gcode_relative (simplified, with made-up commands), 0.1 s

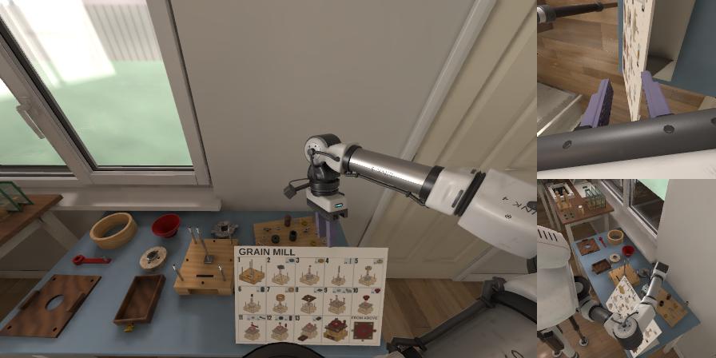R 572 -75 315, -37 -18 -91, 82 40 -41, 36. Base. Camera 255 16 720, 79 15 -60, 18 -98 0

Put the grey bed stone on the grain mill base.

G91 G1 X5.1 Y7.4 Z-3.0 A-0.7 B1.3 C-3.4 S36.0
